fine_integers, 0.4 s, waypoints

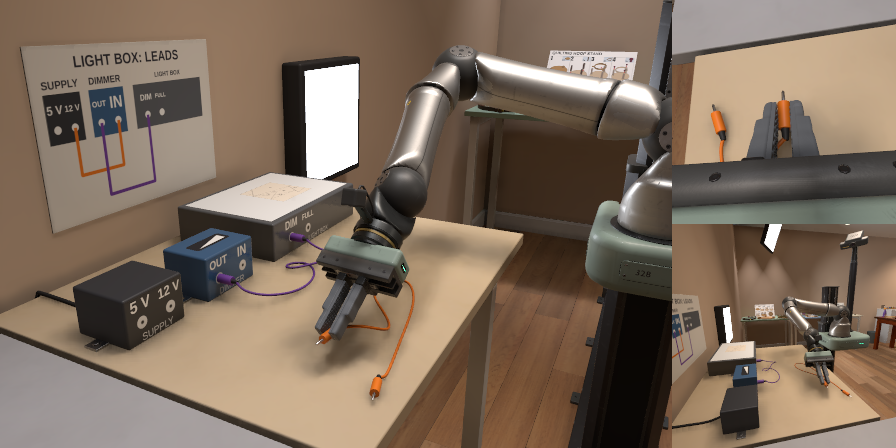R 518 -369 854, 80 -8 -59, -10 -100 0, 10. Base. Camera 1092 -58 1220, -83 -44 -33, -47 88 0
51845,-36948,85368,27578,-1383,14047,1047,0,0,0

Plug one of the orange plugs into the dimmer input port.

46580,-42845,86555,24994,-6971,12830,45,-10,0,0
